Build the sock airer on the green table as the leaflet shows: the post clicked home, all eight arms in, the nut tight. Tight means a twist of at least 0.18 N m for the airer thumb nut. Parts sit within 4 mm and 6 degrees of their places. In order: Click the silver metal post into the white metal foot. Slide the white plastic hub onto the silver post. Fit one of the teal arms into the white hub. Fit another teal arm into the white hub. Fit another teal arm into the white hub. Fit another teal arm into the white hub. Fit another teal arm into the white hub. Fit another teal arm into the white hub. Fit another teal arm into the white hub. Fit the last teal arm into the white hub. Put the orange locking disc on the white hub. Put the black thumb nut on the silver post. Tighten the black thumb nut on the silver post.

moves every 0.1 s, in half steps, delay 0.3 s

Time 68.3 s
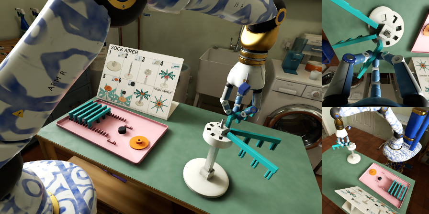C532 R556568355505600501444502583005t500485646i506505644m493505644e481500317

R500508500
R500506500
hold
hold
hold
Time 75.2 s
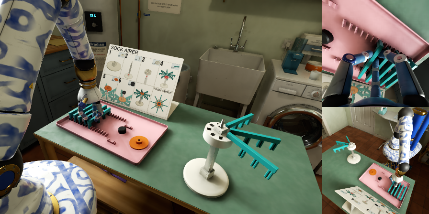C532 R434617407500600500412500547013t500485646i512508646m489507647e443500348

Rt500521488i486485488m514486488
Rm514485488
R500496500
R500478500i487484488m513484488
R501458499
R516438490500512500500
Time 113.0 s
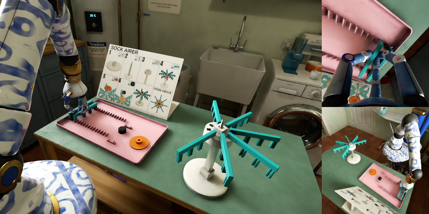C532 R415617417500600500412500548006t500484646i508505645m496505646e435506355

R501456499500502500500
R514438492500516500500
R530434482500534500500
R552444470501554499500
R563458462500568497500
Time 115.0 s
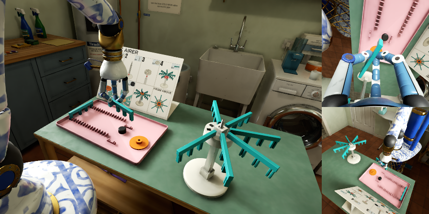C532 R463583388501600496569502573004t500484646i507504644m496504645e440484321

R572468456497576500500
R572466456497576500500t500521488m521485482
R570466455497576500500
R569466456497576500500
R570468458497576500500
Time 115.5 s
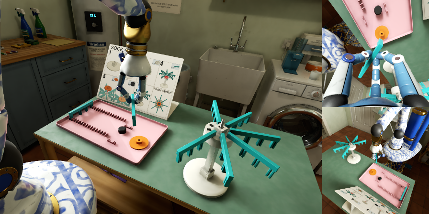C532 R482575376497600495599503512004t500484646i507504644m496504645e442483316

R570470458497576500500
R572470456497576500500
R570472455499576499500
R570474455500576500500
R570484455500576500500
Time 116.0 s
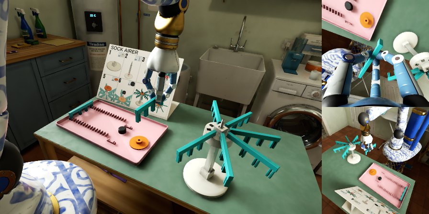C532 R502565364493600497580504439004t500484646i507504644m496504645e446484315

R573492455499576501500
R570500455499572501500
R566506459500566500500
R544520471500546500500
R522530485500522500500
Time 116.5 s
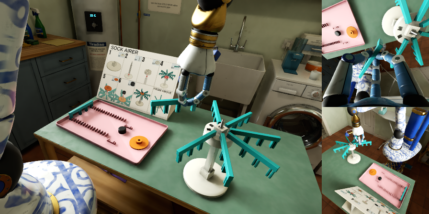C532 R521560353491600502522504403004t500484646i507504644m496504645e454486318

R506524494500508497500
R501510499500502497500
hold
hold
hold
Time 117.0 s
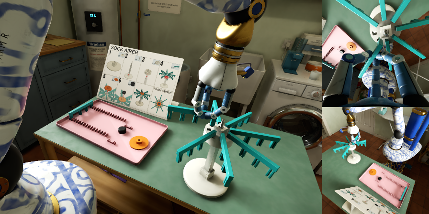C532 R531564347491599505487504401004t500484646i507504644m496504645e459489320

hold
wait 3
R496506501
R493512504500502500500m520485483
R493512504
R497508503
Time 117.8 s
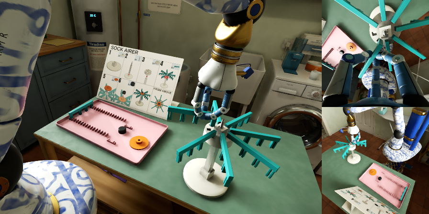C532 R531565347493600505487504401004t500484646i507504644m496504645e459489320

R499506499
R499508499
R499508499501502499500
R499508499503502497500
R499508499503502497500
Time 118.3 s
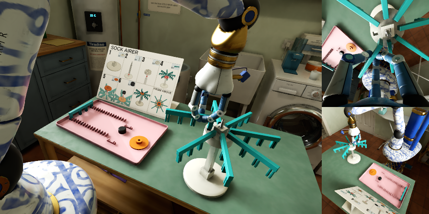C532 R530568347493600505486504401004t500484646i507504644m496504645e459489321

R499510499503502497500
hold
R499502499
hold
hold
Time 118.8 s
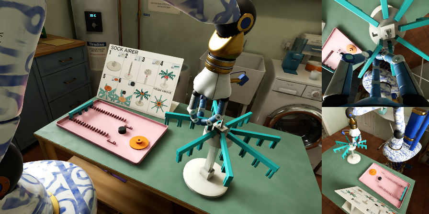C532 R530570347495600508484507401004t500484646i507504644m496504646e458488320

hold
R499508499503500497500
R499518496504498496500
R499520496503496497500
R500516497501494499500
R499512499
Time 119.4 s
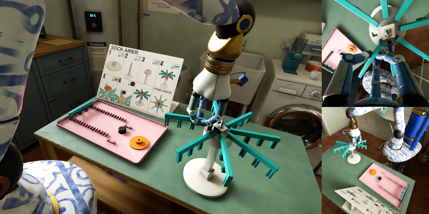C532 R529571347496600508484508402004t500484646i507504644m496504646e457488319

R499508499
hold
hold
hold
R500498500t500511494i489493493m511492493
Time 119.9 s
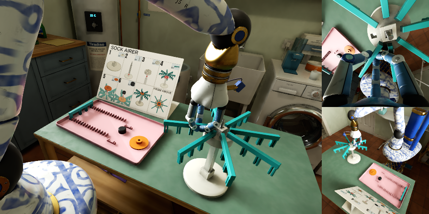C532 R529575346497599510488509401004t500484646i507504644m496504645e457488319

Rt500501500i499500500m501500500
R500498500t500499500i501500500m499500500
R500498500t500499500i501500500m499500500
Rt500499499i502500499m499500499
R500496500t500498499i502501499m498501499
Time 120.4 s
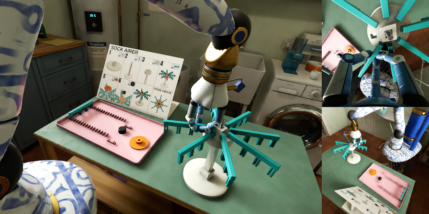C532 R529575346497599510488509401007t500483647i508505645m495505647e457488319

R500478500t500496500i506503501m492504500
R497460503500496500500t500495500i507503502m489505500
R479450512500478500500t500498500i506503502m491503501
R457452527499456501500t500501500
R438462540499438501500t500503501i502501501
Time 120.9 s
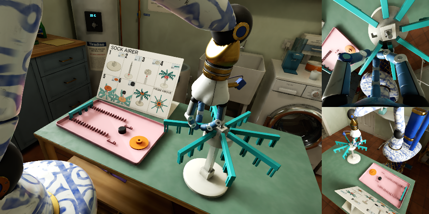C532 R529572346497599510488509401016t500479646i512507645m490508646e457487318

R430478545499430501500t500503500
R428496547497426500500
R427508548499424499500
R427520548500424500500m499500500
R427526545500424500500
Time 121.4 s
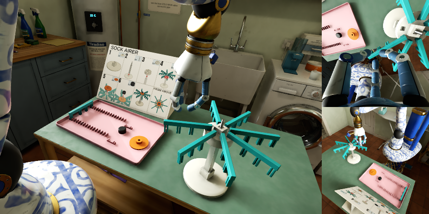C532 R516563355493600506534508406023t500480647i517510646m483510647e450484314

R428530547500424500500
R428530547500424500500
R427532545500424500500
R428530544501426499500
R427530545503426500500
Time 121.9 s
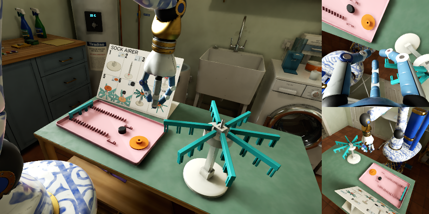C532 R496569367493600500587506450023t500480646i517510647m483510647e445483313

R430530545501426501500
R430532545500424500500
R427532545501424499500
R427530545503426500500
R428530544503426500500
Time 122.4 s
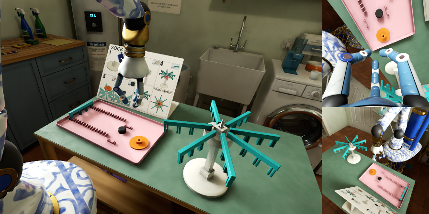C532 R478577378495600496598506516024t500480646i517510647m483510647e442483316

R430530545503424500500e485508531
R428532544501424501500
R427530545501424501500
R430530545503426500500
R428530544503426500500
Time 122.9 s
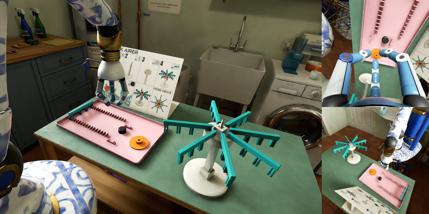C532 R459585390499600496565504576024t500480646i517510647m483510647e439485323

R427532545503424503500
R427532545503424503500
R430530545503426503500
R428530544501426501500
R428532544501426501500
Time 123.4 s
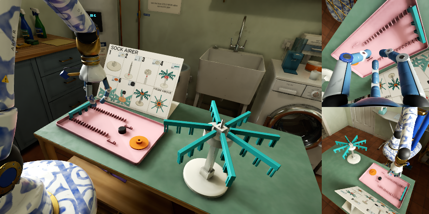C532 R440594401501600497502503600024t500480646i517510647m483510647e437489333

R428532544503424503500
R431530544503426503500
R433530542503428503500
R438530540503434503500
R458532526501456501500
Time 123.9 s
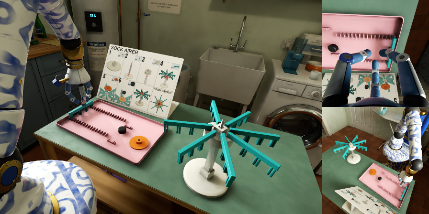C532 R421602413501600499439502579024t500480646i517510647m483510647e435496345

R479534512501476501500
R491524503
hold
hold
hold
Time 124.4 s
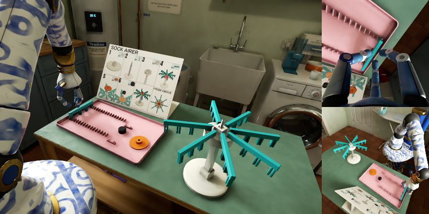C532 R409610420500600500412500547024t500480646i517510647m483510647e433505355

hold
R500514500
R500528500
R500534500499500499500
R501526499t500502500i498499500m503499500
R500516500t500504500i496498500m505498500
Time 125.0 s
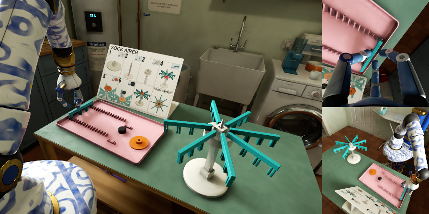C532 R409612420500600501412500547024t500480646i517510647m483510647e433506355

R499506501t500504500
Rt500504500i496497500m505497500
Rt500500501i496497500m505497500
Ri499499500m501499500
Rt500509496i490494494m509494494
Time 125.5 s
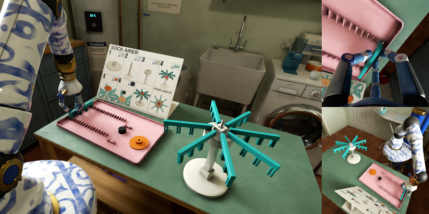C532 R409617420501600500412501547017t500483646i514508647m486508647e432509358

Rt500517490i482489487m518489487
Rt500522487i477486482m523485482
Ri483486486m518486486
Rt500521488
Rm516485487
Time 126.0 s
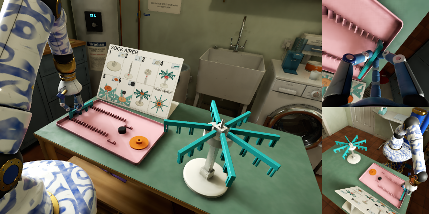C532 R409617420501600500412501547007t500485646i507506644m493506644e432509358

Ri485485488
R500496500
R500478500
R501458499500502500500i485484487m515484486
R513440493500516500500
R527436485500534500500t500520489i481487485m519486485
R546446476500554500500
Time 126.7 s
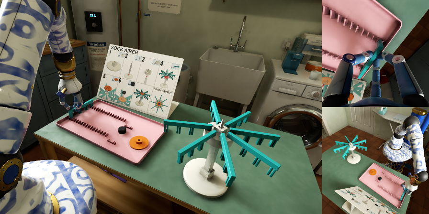C532 R409615420501600500412500547005t500486646i506506644m494506644e432508357

R557462470499568499500
R564470469499574499500
R566472467499576499500
R564472466499576499500
R563472467499576499500
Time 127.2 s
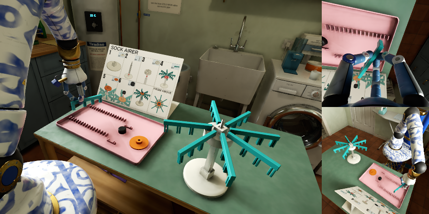C532 R419602415501600500439501579005t500486646i506506644m494506644e434499348

R564472466499576499500
R564472466499576499500
R564472466497576497500
R564472469497574497500
R564472469499576499500
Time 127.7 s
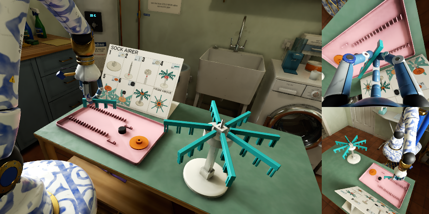C532 R436594406501600499504501600005t500486646i506506644m494506644e436492338

R563472467499576499500
R564472466499576499500
R564472466497576500500
R566472467497576500500
R564472469499574499500
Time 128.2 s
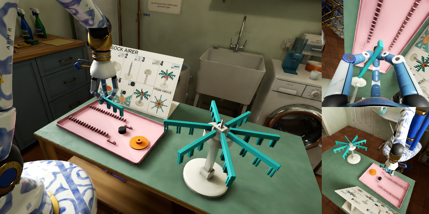C532 R453587398500600497567502575005t500486646i506506644m494506644e438488330

R563472467499574499500
R564472466497576500500
R566472467497576500500
R564472466499576499500
R564472466499576499500
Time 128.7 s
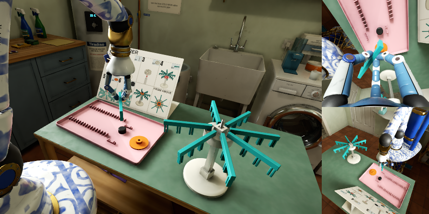C532 R470580389497600497599503515005t500486646i506506644m494506644e440486325

R563472467500574500500
R564472469499574501500
R564472466499574501500
R564472466500576500500
R564472466500576500500
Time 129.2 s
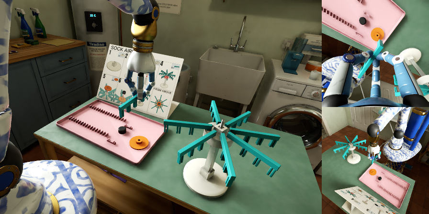C532 R485573382495600498589504454005t500486646i506506644m494506644e443485321

R563472467500576500500
R563474467499576501500
R563476467500574500500
R564476466500574500500e512508513
R564480466500576500500
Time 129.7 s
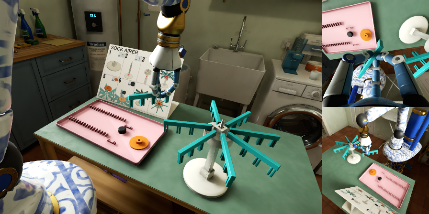C532 R503565373493600503533505406005t500486646i506506644m494506644e446485320

R564484466500576500500
R566490465500576500500i482486485m519486484
R567496463500576500500
R564502466500572500500
R557508470501564499500
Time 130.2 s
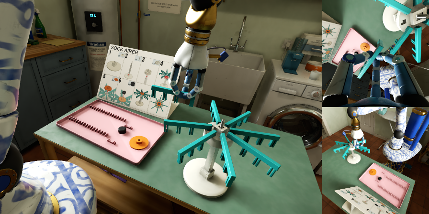C532 R521560364495600507466505406005t500486646i506506644m494506644e451487323

R539520480501544499500
R520530489500522497500
R507524496499508499500
hold
hold
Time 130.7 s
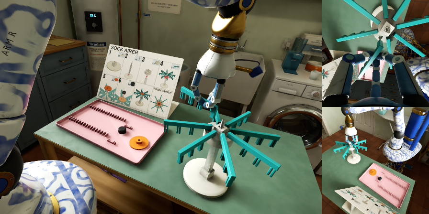C532 R534562357499600509424505436005t500486646i506506644m494506644e458491328

hold
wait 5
R500508500
R499514499
R500514500
R500510500
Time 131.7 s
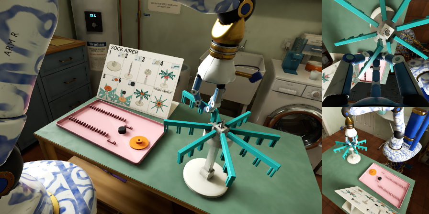C532 R535565357500600509421505438005t500486646i506506644m494506644e458492328

R499508501
R497506500
R497506500
R500508500
R501510501499500499500
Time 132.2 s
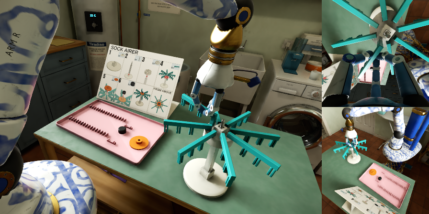C532 R535568357500600509421505438005t500486646i506506644m494506644e458492329

R499508501
R497504500
hold
hold
hold
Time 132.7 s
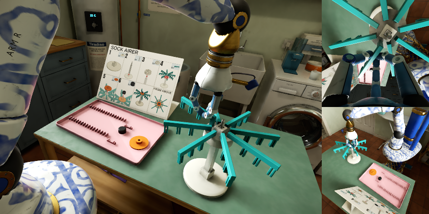C532 R535570357500600508421505438005t500486646i506506644m494506644e458492330

R500500500
R500504500
R500514500497498500500
R500518500
R500518500500498500500
R499514499500498500500
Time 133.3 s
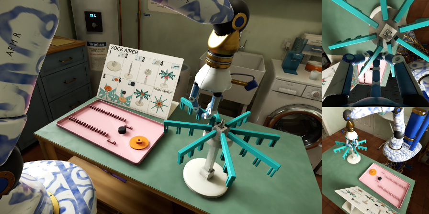C532 R534571357500600508421505438005t500486646i506506644m494506644e458492330

R499510499
R500506500
hold
hold
hold
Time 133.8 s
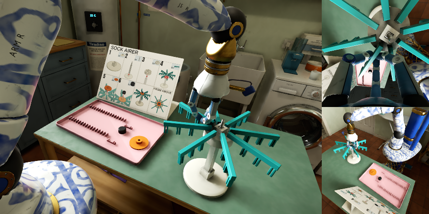C532 R534575357500600507422505437005t500486646i506506644m495506644e459493331

Rt500510495i490493493m510493493
R500498500t500499500i499500500m501500500
Ri501500500m499500500
Rt500499500i501501500m499501500
Rt500499499i502501499m499501499
R499496499t500498500i502501500m498501500
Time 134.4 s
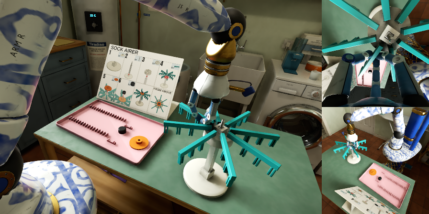C532 R534575357500600507422505437007t500484646i506507644m493507645e459493331

R499482499t500497499i504502500m498501500
R496464501500498500500t500498500m498501500
R483448511500488500500t500493500i510504501m490505501
R461440520500476500500t500492501i512505502m487506502
R431458535497460500500i511504502m488505502
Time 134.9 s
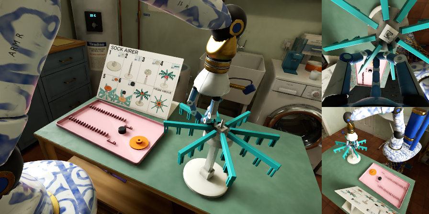C532 R534573357500600507423505437014t500481646i509508644m491508644e458493330

R410486548497448500500m492502501
R403522552497440500500i504501501
R410552548497436500500
R421576539497436500500
R430588537497438500500
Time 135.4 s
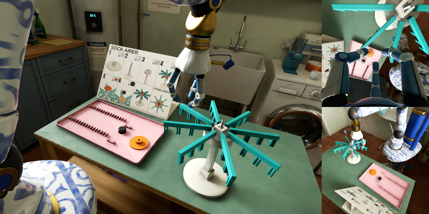C532 R519564365499600505447504416037t500472647i522513646m477514646e450487325

R436594531497442500500
R439596531499442499500
R441598531499442499500
R443598530499444499500
R446594527499448499500
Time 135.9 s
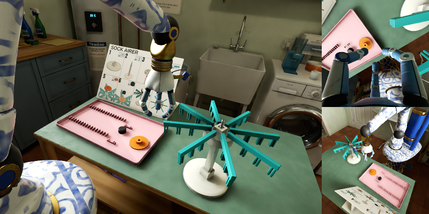C532 R501583374498600502494502400039t500472647i524513646m476514646e445487326

R454582522500456500500
R470564515500472500500
R489544505500488500500
R497524503
R500508500
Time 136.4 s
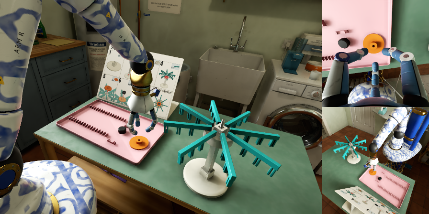C532 R486609381500600499544500410039t500472647i524513646m476514646e445492336

hold
hold
hold
hold
hold
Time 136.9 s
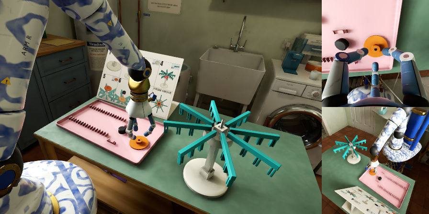C532 R485614382500600499546500411039t500472647i524513646m476514646e446494340

R501510499501500499500
R503522500
R503532500
R503534500t500503500i498499500m502499500
R500530500t500505500i496498500m504498500
R499524499t500505500i496498500
R499514499t500505500i496498500m504498500
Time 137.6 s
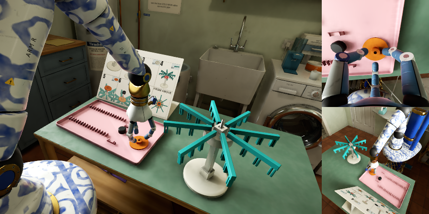C532 R485619382500600500546500411039t500472647i524513646m476514646e447496342

Rt500505500i496498500m504498500
Rt500505500i496498500m504498500
Rt500505500i496498500m504498500
Rt500505500i500499500m504498500
Rt500501500i499499500m501500500
